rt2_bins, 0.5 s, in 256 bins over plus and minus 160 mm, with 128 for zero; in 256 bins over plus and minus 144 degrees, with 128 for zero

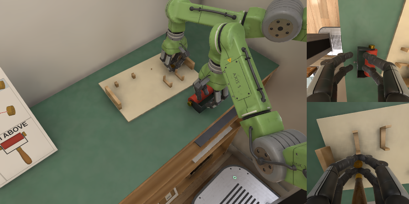R 581 14 26, 0 0 -100, 22 97 0, 0, tips 19 -3 146, 18 6 146, -18 4 146, -18 -5 145. L 359 70 72, 1 0 -100, 100 -3 1, 23, tips 18 20 147, 18 -19 146, -18 -20 147, -18 20 147. Base. Camera 118 552 712, 44 -41 -80, -67 -74 1

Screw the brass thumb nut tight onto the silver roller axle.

0 127 128 157 128 128 128 255 128 128 128 128 128 128 128 128 128 128 128 128 128 128 128 128 128 128 208 128 128 128 128 128 128 128 128 128 128 128 128 128 128 128
